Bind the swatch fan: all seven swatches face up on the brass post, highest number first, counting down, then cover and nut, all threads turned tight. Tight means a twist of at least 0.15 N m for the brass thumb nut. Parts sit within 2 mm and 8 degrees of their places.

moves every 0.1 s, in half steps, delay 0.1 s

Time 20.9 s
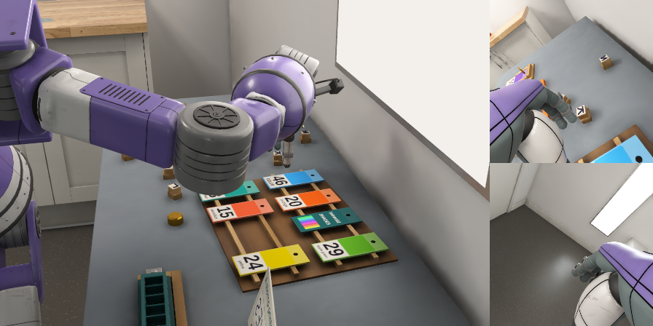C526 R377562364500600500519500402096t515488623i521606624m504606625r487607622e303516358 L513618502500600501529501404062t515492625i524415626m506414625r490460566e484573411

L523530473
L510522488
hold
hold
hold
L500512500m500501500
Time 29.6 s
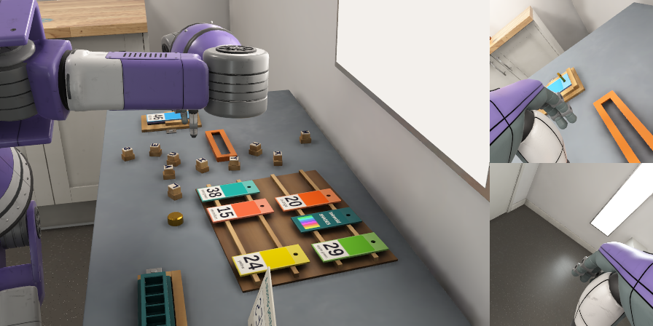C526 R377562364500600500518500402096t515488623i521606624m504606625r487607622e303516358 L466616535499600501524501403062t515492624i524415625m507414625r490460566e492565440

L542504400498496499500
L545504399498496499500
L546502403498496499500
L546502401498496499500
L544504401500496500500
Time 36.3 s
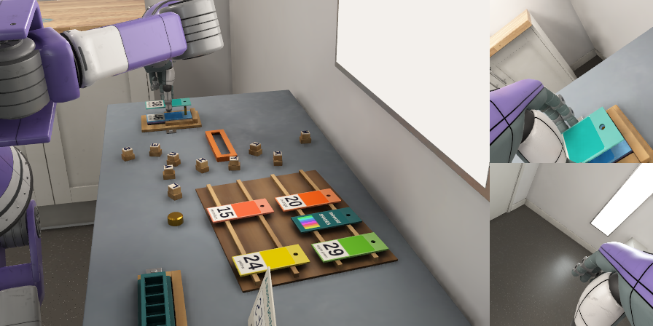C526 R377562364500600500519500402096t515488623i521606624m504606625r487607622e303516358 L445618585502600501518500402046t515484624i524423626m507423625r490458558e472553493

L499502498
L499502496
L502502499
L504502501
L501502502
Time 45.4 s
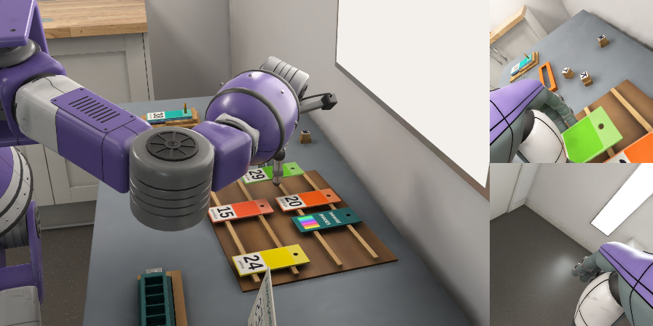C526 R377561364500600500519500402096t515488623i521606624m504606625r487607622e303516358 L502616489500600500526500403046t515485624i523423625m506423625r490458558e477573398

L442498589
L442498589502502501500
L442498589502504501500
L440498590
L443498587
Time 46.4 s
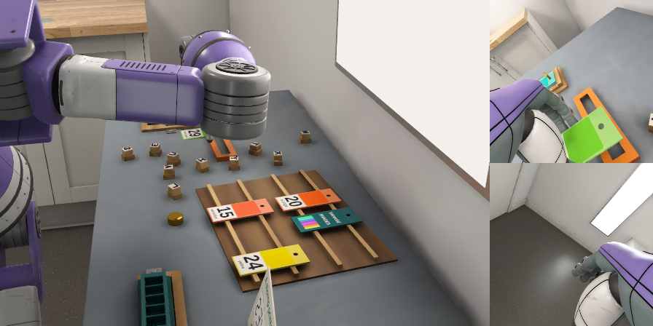C526 R377562364500600500519500402096t515488623i521606624m504606625r487607622e303516358 L470616538500600500521500402046t515485624i523423625m506423625r490458558e492563446

L440498590500502500500
L442498589502504501500t499492499i500503500
L442498589
L442498589
L443500587500502500500
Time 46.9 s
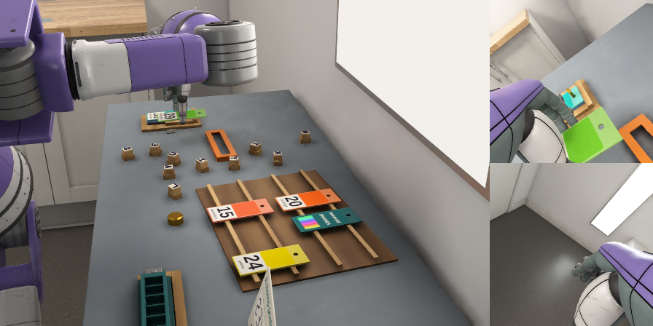C526 R377562364500600500519500402096t515488623i521606624m504606625r487607622e303516358 L453615563500600500519500402046t514484624i524423625m506423625r490458558e484555475

L446500582
L451502573
L461504559
L470506543
L485504523
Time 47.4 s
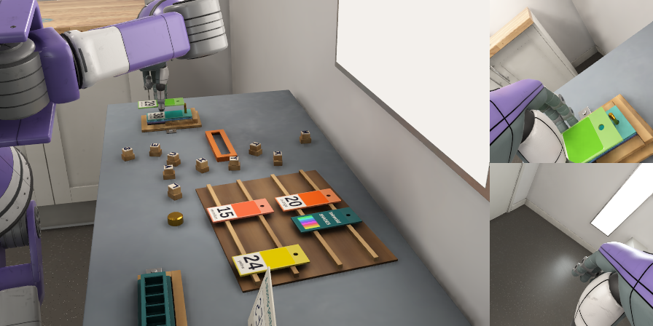C526 R377562364500600500519500402096t515488623i521606624m504606625r487607622e303516358 L440616583500600499518499402046t514484624i524423625m506423625r490458558e472552494

hold
Lt501492500
L502500499
L504500499
L515502500
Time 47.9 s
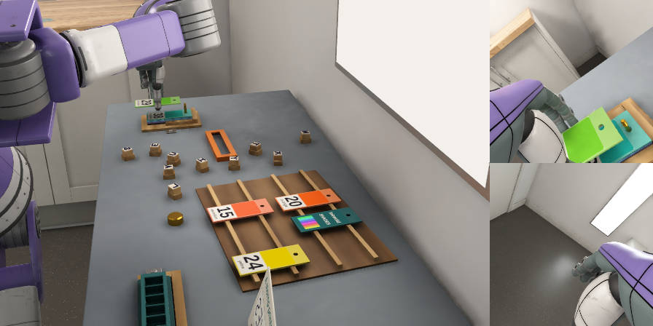C526 R377562364500600500519500402096t515488623i521606624m504606625r487607622e303516358 L439616584500600500518500402046t515484625i524423625m506423625r490458558e471552494

L527502502
L531504501502500501500
L525504501
L515506500
L504508501
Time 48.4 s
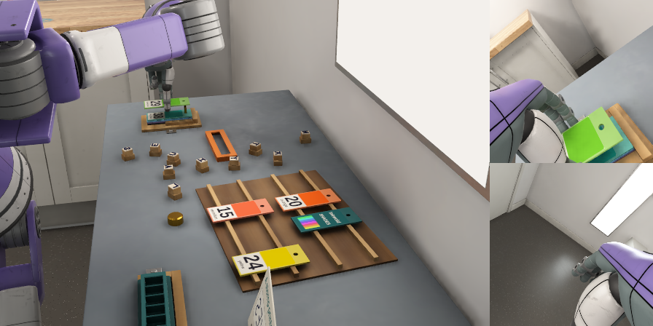C526 R377562364500600500519500402096t515488623i521606624m504606625r487607622e303516358 L445617585500600501518501402046t515484625i524423625m506423625r490458558e473553492

L500508500
L499504498
L498502499
L499502504
L501504502
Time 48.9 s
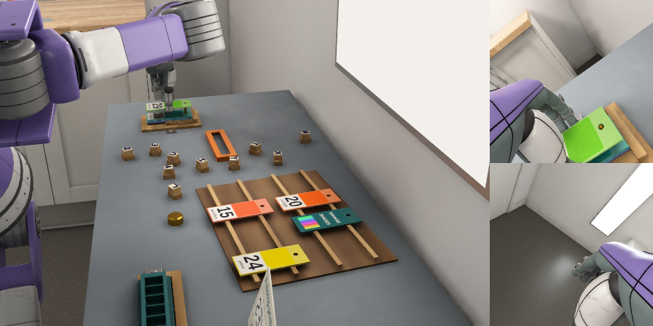C526 R377562364500600500519500402096t515488623i521606624m504606625r487607622e303516358 L445619585500600501518501402046t515484625i524423625m506423625r490458558e473554493

hold
L502502499
L501502498
hold
hold
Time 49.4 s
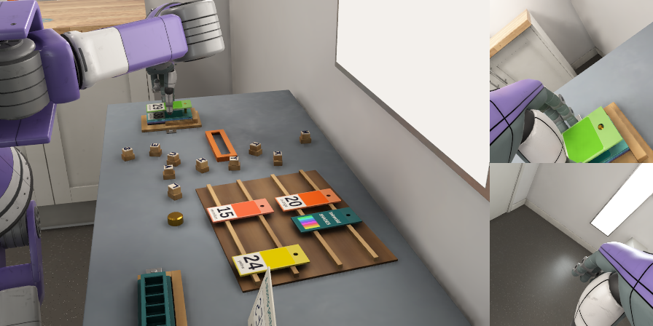C526 R377562364500600500519500402096t515488623i521606624m504606625r487607622e303516358 L446619585500600501518501402046t515484625i524423625m506423625r490458558e473554493

hold
L500510500499500502500
L499520502
L499522502499500502500t502492499
L500518500
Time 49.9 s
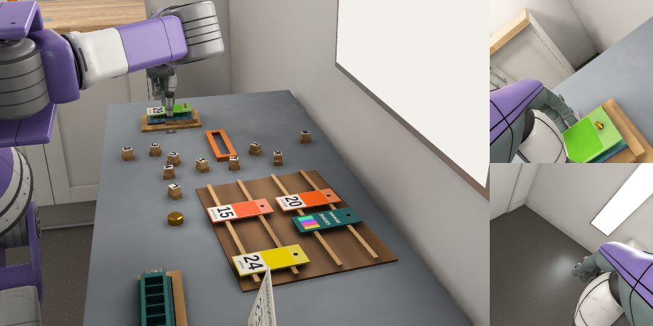C526 R377562364500600500519500402096t515488623i521606624m504606625r487607622e303516358 L445623585498600500518500402046t515484625i524423625m506423625r490458558e472555493

L500510500
hold
L500502500
hold
Lt500494499i500503500m500503499
Lt500498500i500501500m500501500
L502500501t500501500i500499500m500499500
L500498500t500501500m500499500
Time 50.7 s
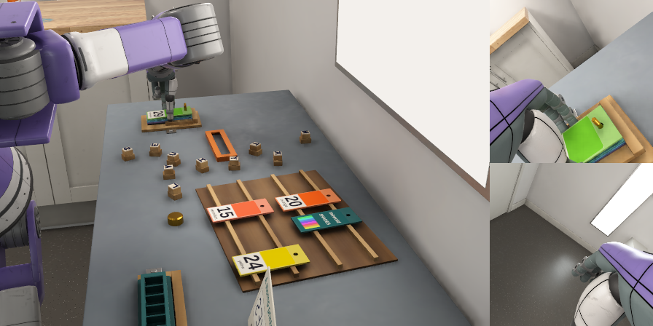C526 R377562364500600500519500402096t515488623i521606624m504606625r487607622e303516358 L445624585498600500518500402047t516485625i524423626m506423625r490458558e472556493

L500494500t500502500i500498500m500498500
L501482498t500502500i500497500m500497500
L504472493t500505500i500494500m500494500r500500501
L512464472t500506500i500494500m500494500r500501505
L522464448t500504500r500501505
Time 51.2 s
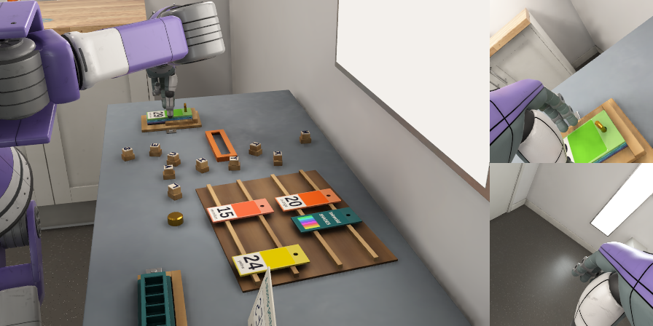C526 R377562364500600500519500402096t515488623i521606624m504606625r487607622e303516358 L446620583498600500518500402057t516489625i524417626m506418625r490458558e475554490

L531478424m500498500r500501505
L538492407r500501504
L542498402498498499500
L542500402498496499500
L540502401r500500501
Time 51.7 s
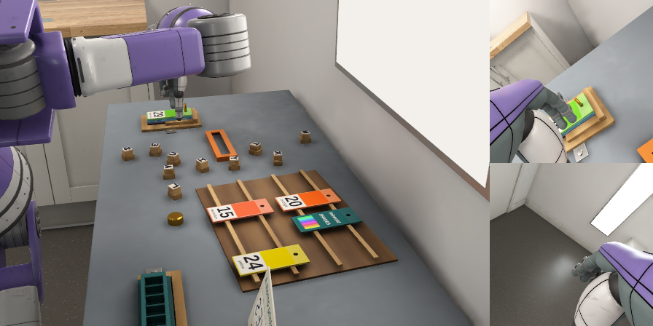C526 R377562364500600500519500402096t515488623i521606624m504606625r487607622e303516358 L456615560499600500519501402062t516492625i524415626m506415625r490460565e488557466

L542502400500498500500
L544502401500496500500e515532388
L542502402e504534389
L544504401t499500500e495532386
L544502402498498499500e485526389
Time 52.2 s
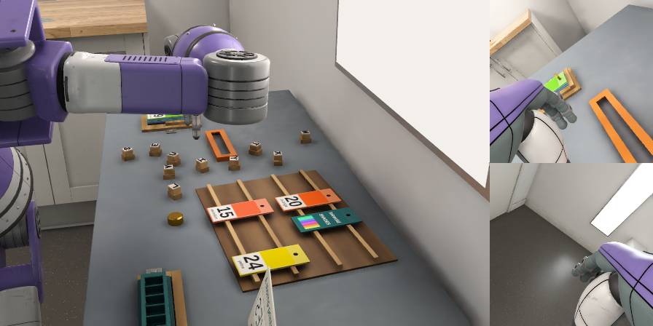C526 R377561364500600500519500402096t515488623i521606624m504606625r487607622e303516358 L467616533499600501522501402062t516492625i524415626m506415625r490460566e491566434

L544502401498496499500
L544502401
L546502401498498499500
L543502404498498499500
L542502402498498499500
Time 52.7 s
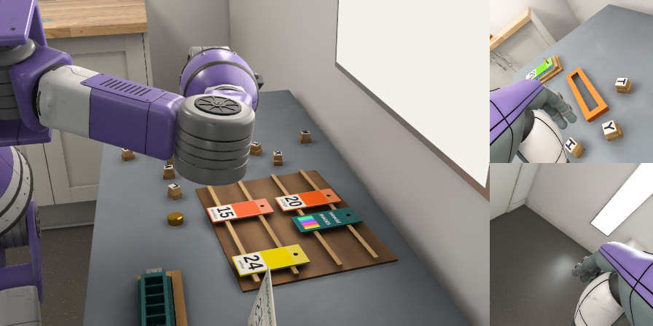C526 R377562364500600500519500402096t515488623i521606624m504606625r487607622e303516358 L480616506499600501524501403062t515492625i524415626m506415625r490460566e482570405

L538502401
L535500398498496499500
L530500398
L530502398
L530502398500498500500
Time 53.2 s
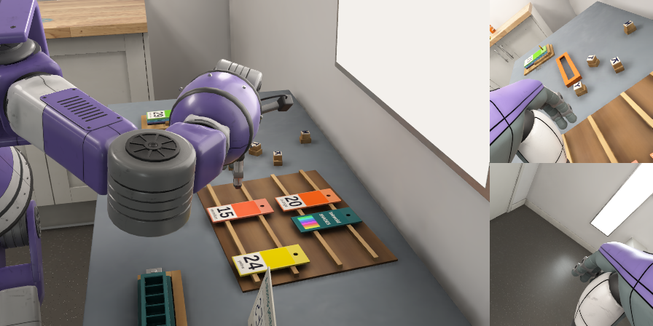C526 R377562364500600500519500402096t515488623i521606624m504606625r487607622e303516358 L489616478500600500526500404062t515492625i524415626m506415625r490460566e464572383

L528502400500496500500
L531502397
L530502398498498499500
L530502398
L528506408498498499500e466492481
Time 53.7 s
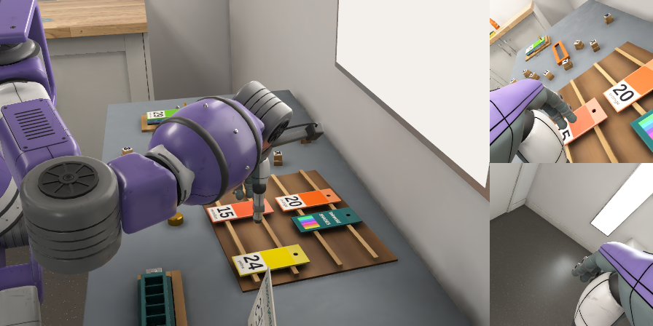C526 R377562364500600500519500402096t515488623i521606624m504606625r487607622e303516358 L498617450500600501529501404062t515492625i524415626m506415625r490460566e448574373

L525512418e475492486
L518522439
L511528464
L505520483
hold
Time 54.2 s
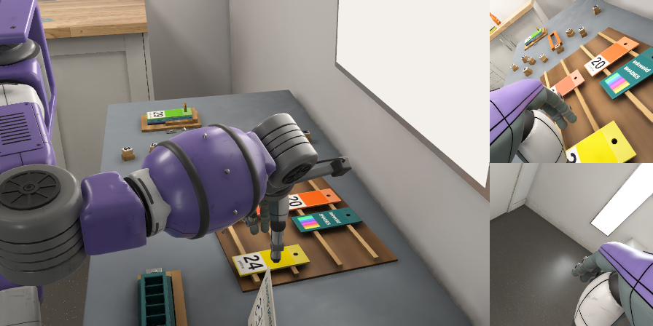C526 R377562364500600500519500402096t515488623i521606624m504606625r487607622e303516358 L502621432500600500529500404062t515492625i524415626m506415625r490460566e443574371

hold
hold
hold
L502512499t500499500i500502500m500503500
L502524499i500501500m500501500
L502526499t501494500i500503500m500503500r500500498
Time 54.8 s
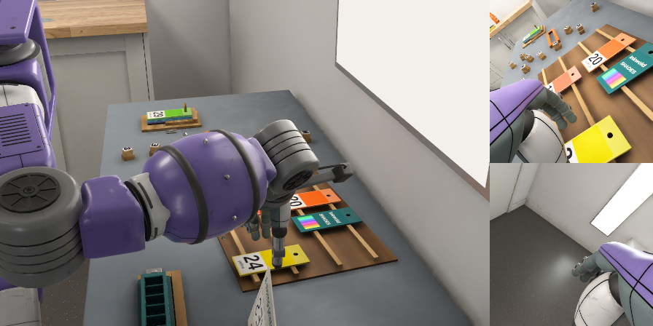C526 R377562364500600500519500402096t515488623i521606624m504606625r487607622e303516358 L503624432500600500529500404061t515492625i524416626m506416625r490460566e443576371

L501520498t500497500i500502500m500501500r499500500
L501512498t500497500i500502500m500503500r500500499
Lt500501500i500500499m500500499r500500501
Li500499500
L500502500i500499500m500499500
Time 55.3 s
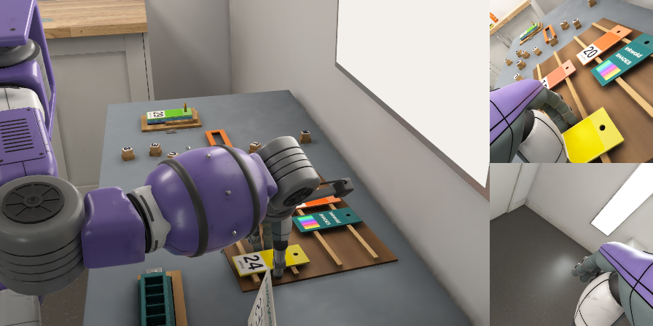C526 R377562364500600500519500402096t515488623i521606624m504606625r487607622e303516358 L503627432500600500529500404056t515489625i524417625m506417625r490460566e443577372

Lt500498500i500503501m500503501
Lt500496500i500505500m500504501
Li500505500m500505500
Lt500496500i500505500m500505500
Lt500496500i500505500m500505500
Lt500501500i500501500m500505500
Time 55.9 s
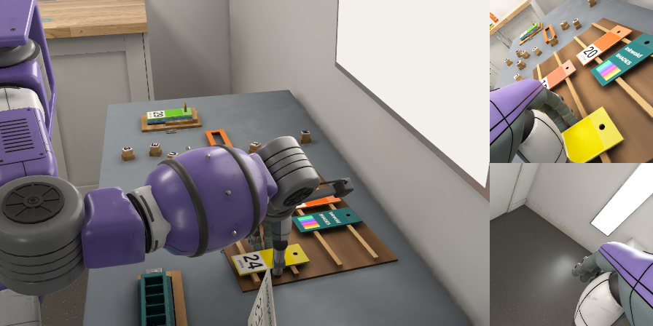C526 R377562364500600500519500402096t515488623i521606624m504606625r487607622e303516358 L503627432500600500529500404048t515486625i524423626m506423626r490460566e443577372

Lt500498500i500501500m500501500
Lt500492499i500503499m500502499r500500498
L500500500r500500497
L500488500t500491498i500504499m500503499r500500497
L499470504t501492499m500504500r500500497
L494456521i499505500m500504499r500500497
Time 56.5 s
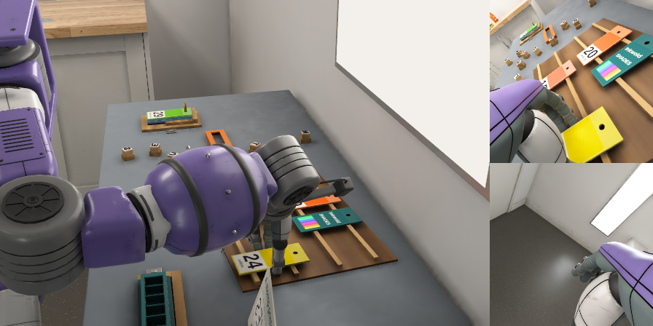C526 R377562364500600500519500402096t515488623i521606624m504606625r487607622e303516358 L503625432500600500529500404046t515484624i524423625m506423625r490460563e443576371

L487450542r500500497e515472500
L481466570e522480504
L474486593r500499498e533494514
L471496604500502500500e542502521
L468498605e548502527
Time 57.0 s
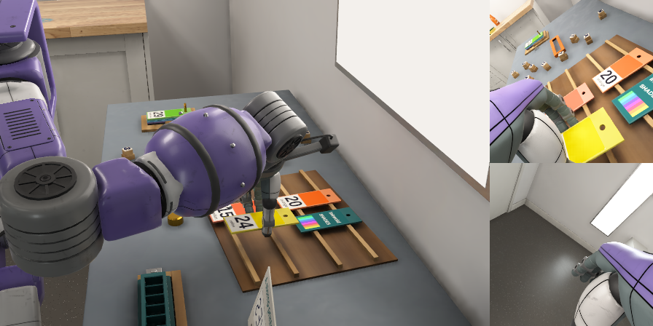C526 R377562364500600500519500402096t515488623i521606624m504606625r487607622e303516358 L498617450500600499529499404046t515485624i524424626m507424625r490459559e451572374

L469498603502502501500r500499499e554500535
L471500604502504501500
L471500604
L469498603
L469498603502502501500
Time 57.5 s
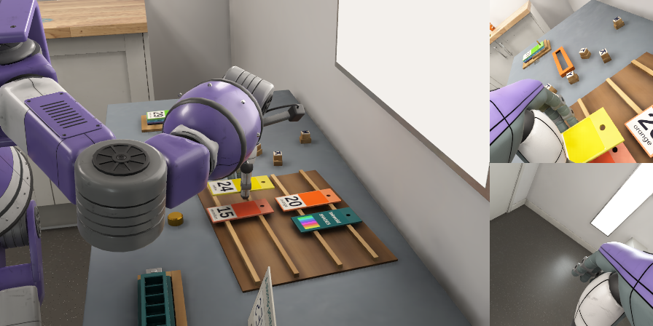C526 R377562364500600500519500402096t515488623i521606624m504606625r487607622e303516358 L490616479500600499526499404046t515485624i524424626m507424625r490458558e469572387

L469498603502504501500
L465498602
L457498602500502500500
L452500596500502500500
L450498596502504499500
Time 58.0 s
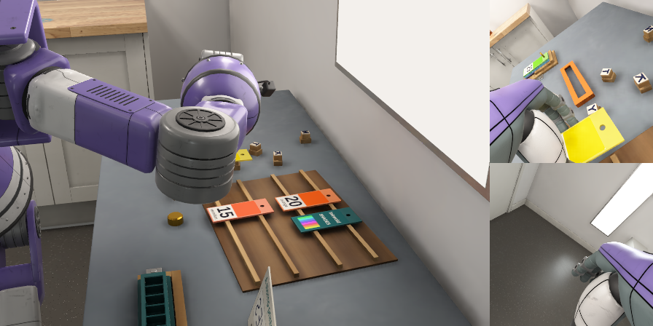C526 R377562364500600500519500402096t515488623i521606624m504606625r487607622e303516358 L479616507500600499524499403046t515485624i524424626m507424625r490458558e485569412

L449498595
L449498595500502500500
L449498595500502500500
L449498595502502501500
L448500597502502501500
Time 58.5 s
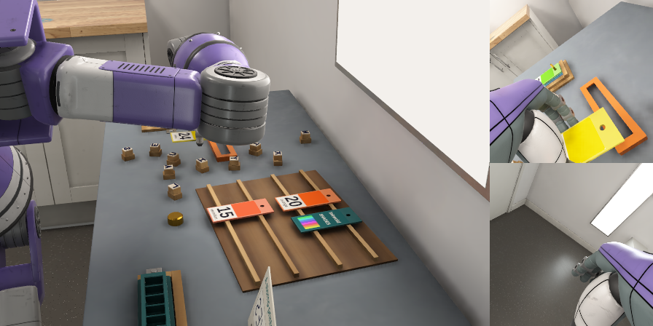C526 R377562364500600500519500402096t515488623i521606624m504606625r487607622e303516358 L465616534500600499522499402046t515485624i524424626m507424625r490458558e492563443

L449500595500504500500
L450498596
L450498596502502501500
L450498596502502501500
L452500596
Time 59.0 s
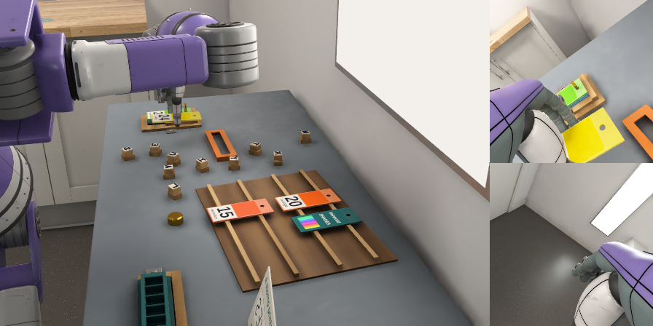C526 R377562364500600500519500402096t515488623i521606624m504606625r487607622e303516358 L451615560500600499519499402046t515485624i524424626m507424625r490458558e485555474

L457500589
L458500584
L468502566
L477506548
L488504526
